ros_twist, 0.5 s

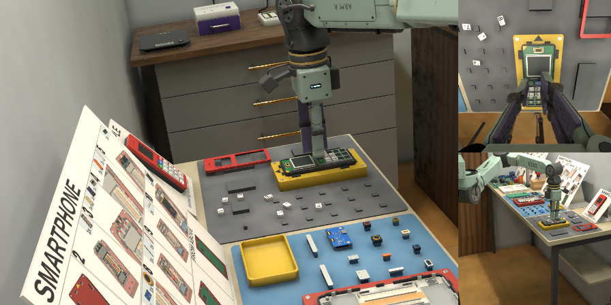R 670 -59 825, 0 0 -100, 6 -100 0, 20. Base. Camera 801 934 1259, 2 -92 -39, -99 4 -14

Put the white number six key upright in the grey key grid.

twist: {linear: {x: 0.213, y: 0.063, z: 0.001}, angular: {x: -0.01, y: 0.00, z: -0.14}}
gripper: {position: 0.020}
cmd_vel: {linear: {x: 0.000, y: 0.000}, angular: {z: 0.000}}
